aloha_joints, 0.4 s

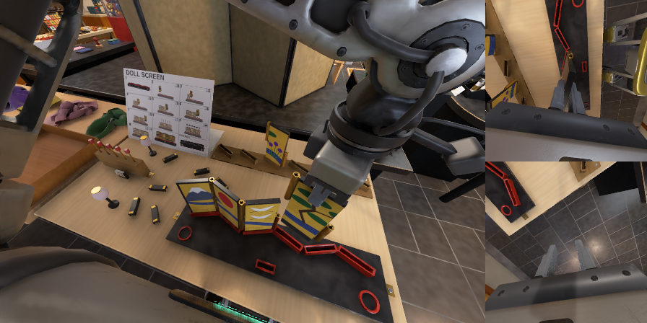R joints 135 78 -126 100 -80 96 -50, 389 -431 262, 0 0 -100, 94 -35 0, 36. L joints 126 2 -103 107 -57 71 -19, 284 -62 269, 0 0 -100, -91 41 0, 9. Torso joints 395. Base. Head 16 48. Camera 116 22 507, 64 18 -74, 28 -96 0
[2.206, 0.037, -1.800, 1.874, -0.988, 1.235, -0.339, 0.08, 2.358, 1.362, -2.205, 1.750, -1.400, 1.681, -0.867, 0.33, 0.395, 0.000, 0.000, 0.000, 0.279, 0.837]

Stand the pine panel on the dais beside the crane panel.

[2.135, 0.013, -1.893, 1.926, -1.100, 1.120, -0.280, 0.00, 2.358, 1.362, -2.205, 1.751, -1.400, 1.681, -0.867, 0.33, 0.395, 0.000, 0.000, 0.000, 0.278, 0.837]
